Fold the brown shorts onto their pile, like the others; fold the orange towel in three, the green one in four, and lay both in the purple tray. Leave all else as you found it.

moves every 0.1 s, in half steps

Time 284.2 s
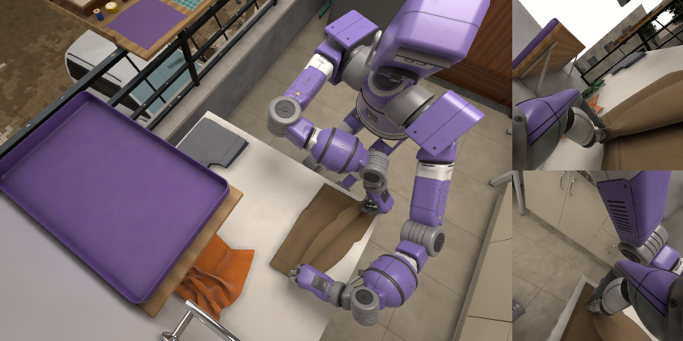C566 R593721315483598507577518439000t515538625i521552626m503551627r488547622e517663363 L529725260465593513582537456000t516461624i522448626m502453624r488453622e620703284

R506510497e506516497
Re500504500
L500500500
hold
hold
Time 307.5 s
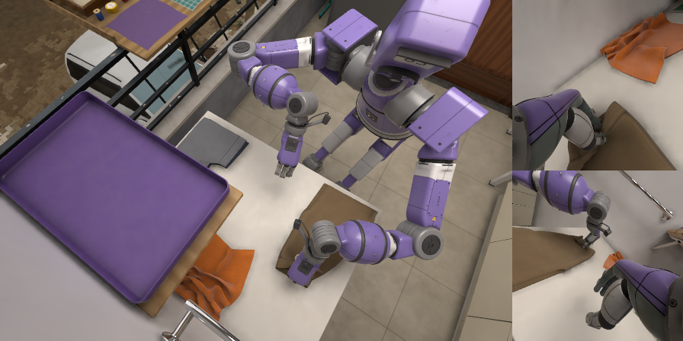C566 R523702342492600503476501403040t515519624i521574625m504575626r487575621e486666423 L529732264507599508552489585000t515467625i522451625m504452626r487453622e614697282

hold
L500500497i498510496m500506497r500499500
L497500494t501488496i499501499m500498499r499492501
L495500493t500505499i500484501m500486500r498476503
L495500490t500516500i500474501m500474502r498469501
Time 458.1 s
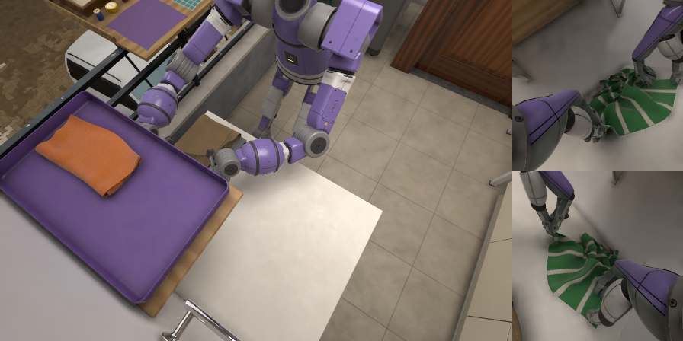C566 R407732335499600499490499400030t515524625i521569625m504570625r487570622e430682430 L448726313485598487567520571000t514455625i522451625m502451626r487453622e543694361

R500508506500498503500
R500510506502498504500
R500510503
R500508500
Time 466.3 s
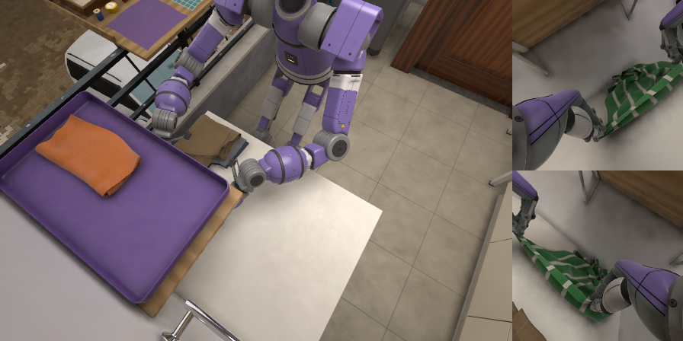C566 R412724337492596474468473409000t513539625i520552626m504551626r488547622e431693446 L463724304479596483569527568000t514455625i522451625m502451627r487453622e559695358

B500503500
B500507500
B500511500
B500515500
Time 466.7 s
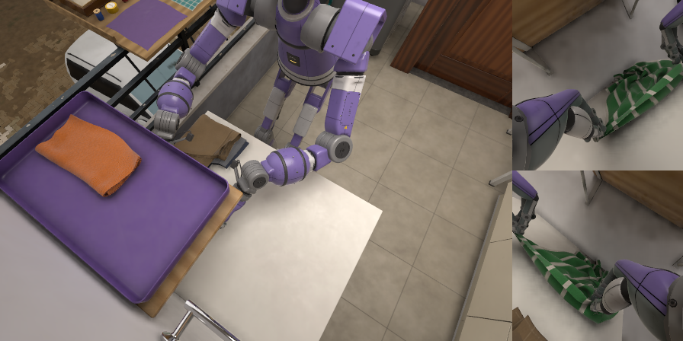C566 R415724336492596474468473409000t513539625i520552626m504551626r488547622e434693445 L466724302479596483569527568000t514455625i522451625m502451627r487453622e561695356

B500518500
B500521499
B499524499
B499527500
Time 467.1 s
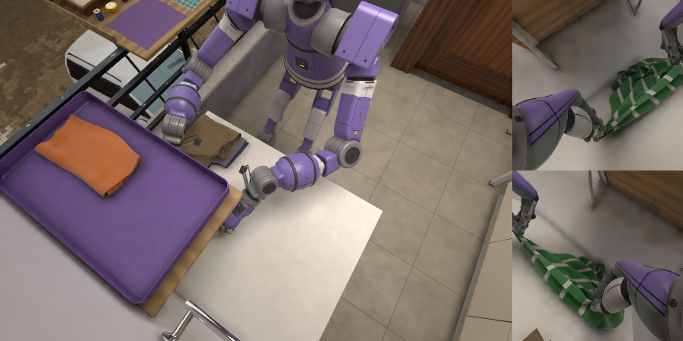C566 R423724331492596474467473409000t513539625i520552626m504551626r488547622e441693440 L474724297479596483569527568000t514455625i522451625m502451627r487453622e568695352

B500531500
B500533499
L501502499 B500535499
B499536500
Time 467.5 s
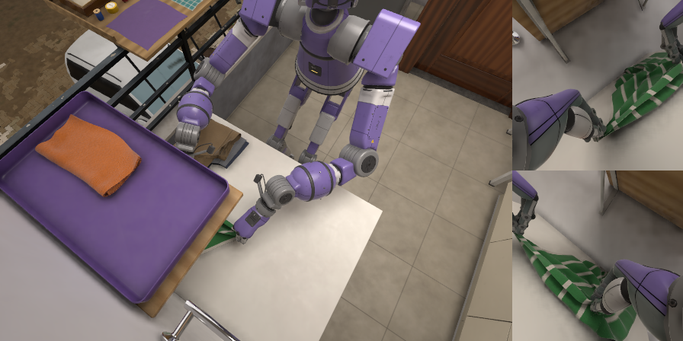C566 R435724323492596474467473409000t513539625i520552626m504551626r488547622e452693433 L486724290479596483569527567000t514455625i522451625m502451627r487453622e579695344

B499537500
B500538499
B500540499
B500540499
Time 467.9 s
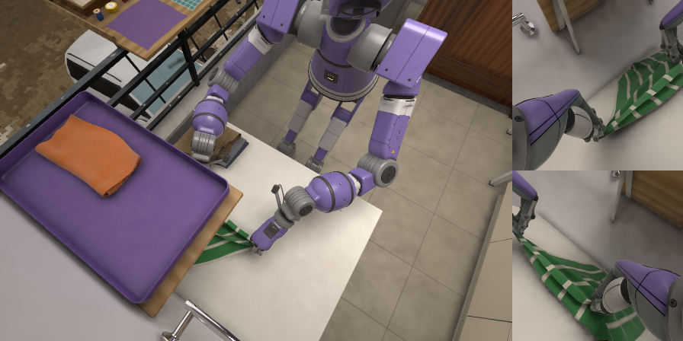C566 R448724314492596474467473410000t513539625i520552626m504551626r488547622e466693424 L499724281479596483569527567000t514455625i522451625m502451627r487453622e593695335

B499540499
B499539499
B500538500
B500537500
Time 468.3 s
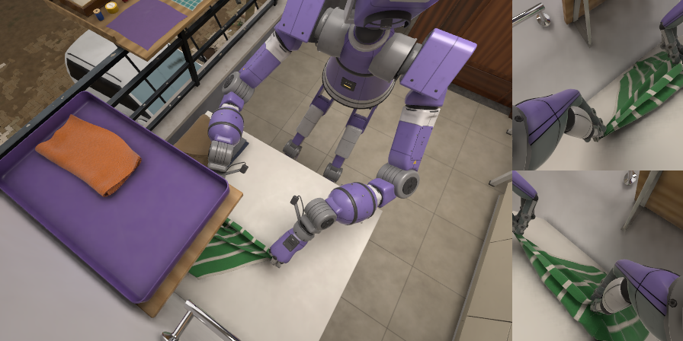C566 R462724306492596474467473410000t513539625i520552626m504551626r488547622e480693415 L513724272479596483569527567000t514455625i522451625m502451627r487453622e607695326

B500537499
B499536499
B499533500
B500530500
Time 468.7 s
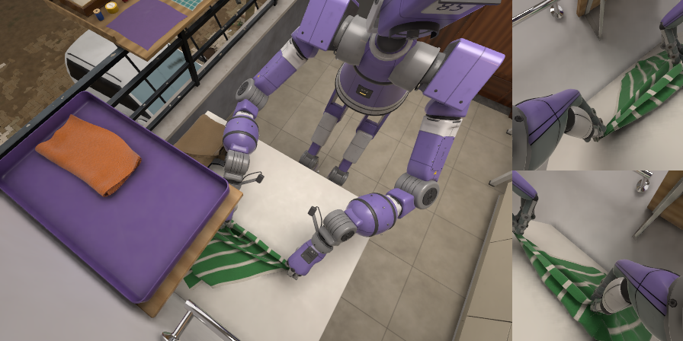C566 R474724298492596474467473410000t513539625i520552626m504551626r488547622e493693407 L525724264479596483569527567000t514455625i522451625m502451627r487453622e619695318

B500528499
B500525499
B500522500
B500519500
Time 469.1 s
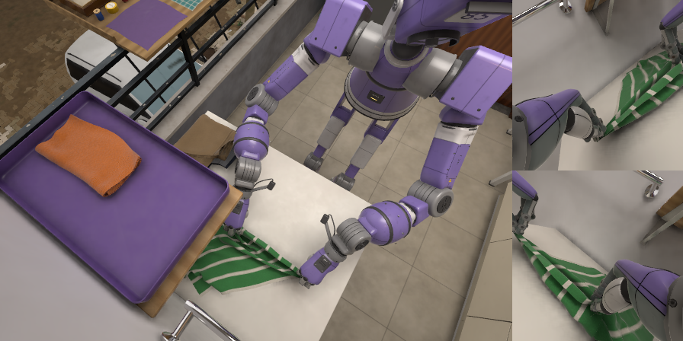C566 R483724292492596474467473410000t513539625i520552626m504551626r488547622e502693402 L533724259479596483569527567000t514455625i522451625m502451627r487453622e628695312

B500515500
B500511500
B500507500
B500504500
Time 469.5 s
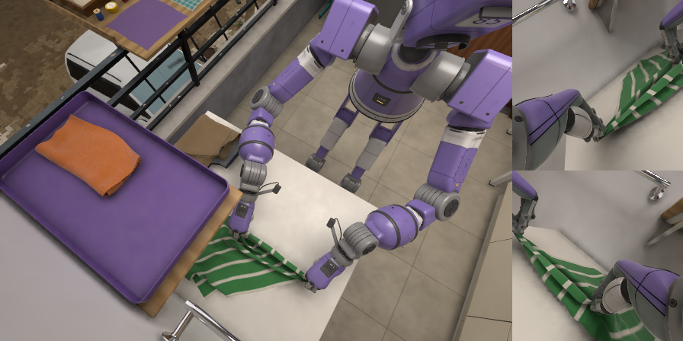C566 R486724290492596474467473410000t513539625i520552626m504551626r488547622e506693399 L537724256479596483569527567000t514455625i522451625m502451627r487453622e632695309

hold
hold
hold
R506496505 L506496505
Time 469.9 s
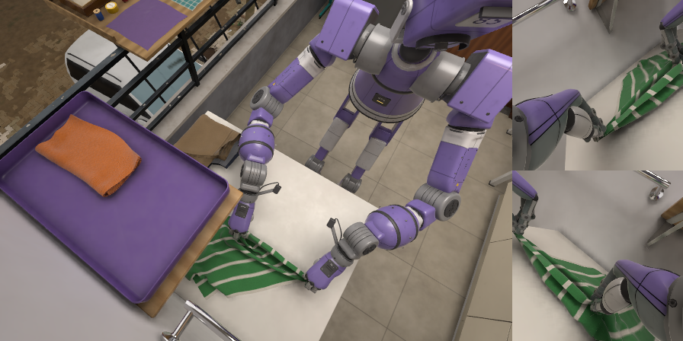C566 R486724290492596474467473410000t513539625i520552626m504551626r488547622e506693398 L537724256479596483569527567000t514455625i522451625m502451627r487453622e633695309

R512490514 L512490514
R520484523 L521482522500502500500
R527476530 L525476528
R533468532 L531470534499504499500
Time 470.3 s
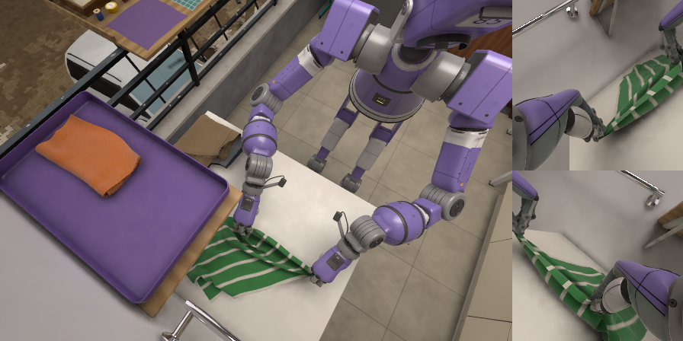C566 R491720295492596474467473410000t513539625i520552626m504551626r488547622e506694403 L541720261479596483570527566000t514455625i522451625m502451627r487453622e637696309

R533462535500498500500 L536462535
R531458534 L533456532500502500500
R530454532 L530452532
R527450530 L527450530500502500500
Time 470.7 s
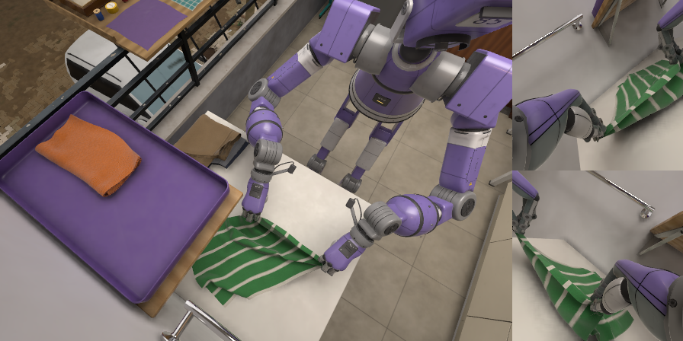C566 R497710302492596474467472410000t513539625i520552626m504551626r488547622e504694408 L548710268478596483571528565000t514455625i522451625m502451627r487453622e645696309

R525446528 L525446528
R525444526 L525444526
R522444523 L522444523
R519442520 L519444520
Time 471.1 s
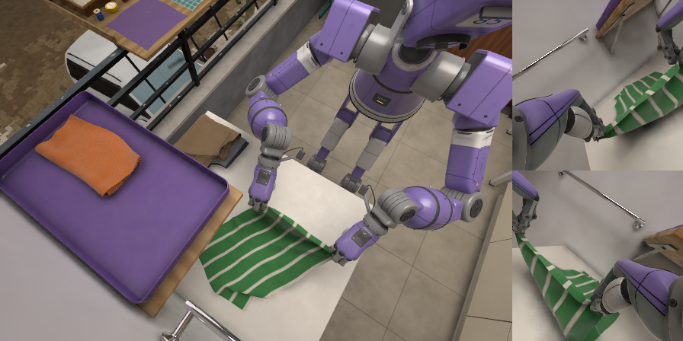C566 R503698308492596474467472410000t513539625i520552626m504551626r488547622e502692410 L553698274478596482571528564000t514455625i522451625m502451627r487453622e648693307

R518440519 L518442519
R516440518 L516440518e498474479
R513438515 L515436513
R513438512499500499500 L513438512500500500500
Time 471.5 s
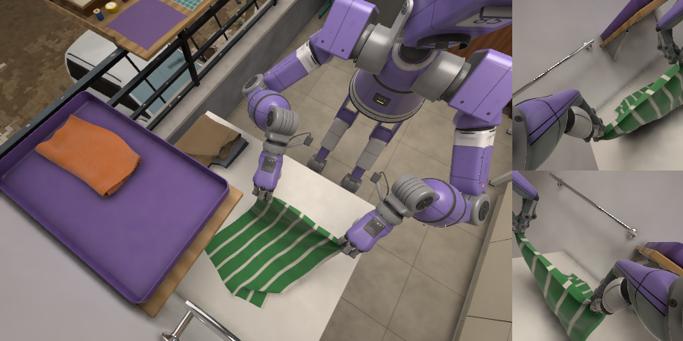C566 R506686311492596473467472410000t513539625i520552626m504551626r488547622e499688407 L557685277478596483571528564000t514455625i522451625m502451627r487453622e648689303

R513438509497500500500 L512438511499500501500
R510436509 L510436509
R509436508499500501500e482466475 L509436508499500501500
R507436507 L507438507499500501500
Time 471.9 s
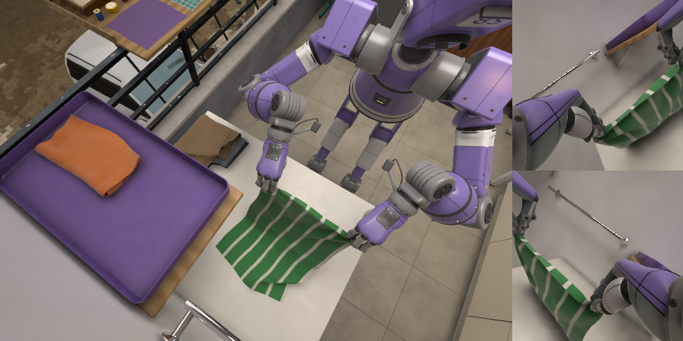C566 R508672313491596472468471410000t513539625i520552626m504551626r488547622e496682402 L559672279477596481571530564000t514455625i522451625m502451627r487453622e644683299

R507436507497500500500 L507434507499500501500
R506436505 L506436505499500501500
R504436504497500500500 L504436504499500501500
R503432503496500502500 L503434503497500503500
